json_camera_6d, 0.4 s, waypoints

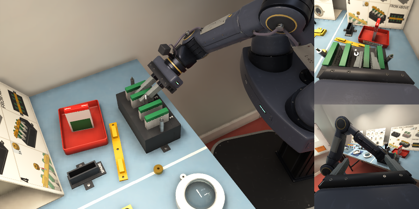R 256 -364 895, -35 79 -51, -91 -16 37, 110. L -47 -26 920, -73 67 14, -47 -64 61, 21. Camera 1603, -3 -68 -73
{"right": {"position": [0.256, -0.364, 0.895], "rotation": [-0.212, -0.593, -0.777, -0.912, -0.165, 0.374], "gripper": 0.110}, "left": {"position": [-0.047, -0.026, 0.920], "rotation": [-0.496, -0.378, -0.782, -0.466, -0.644, 0.607], "gripper": 0.021}}

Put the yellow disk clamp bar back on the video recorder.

{"right": {"position": [0.256, -0.364, 0.895], "rotation": [-0.211, -0.593, -0.777, -0.913, -0.165, 0.374], "gripper": 0.110}, "left": {"position": [-0.050, -0.054, 0.884], "rotation": [-0.507, -0.276, -0.817, -0.514, -0.664, 0.543], "gripper": 0.021}}
